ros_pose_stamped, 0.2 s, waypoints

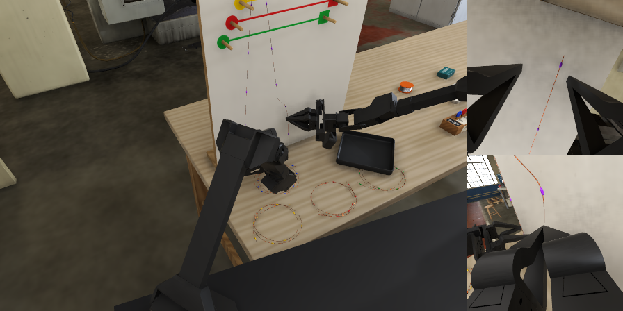R 540 43 908, 49 87 -11, 87 -48 11, 0. L 530 180 846, 97 14 -18, -14 99 2, 61. Camera -156 424 1476, 71 -20 -67, -31 -95 -5
right_pose: {position: {x: 0.5398, y: 0.0430, z: 0.9080}, orientation: {x: -0.621, y: -0.412, z: -0.594, w: 0.304}}
right_gripper: {position: 0.0000}
left_pose: {position: {x: 0.5302, y: 0.1800, z: 0.8458}, orientation: {x: -0.047, y: 0.767, z: 0.052, w: 0.638}}
left_gripper: {position: 0.0613}

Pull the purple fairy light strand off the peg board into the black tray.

right_pose: {position: {x: 0.5398, y: 0.0429, z: 0.9081}, orientation: {x: -0.621, y: -0.412, z: -0.594, w: 0.304}}
left_pose: {position: {x: 0.5309, y: 0.1801, z: 0.8458}, orientation: {x: -0.047, y: 0.767, z: 0.053, w: 0.638}}
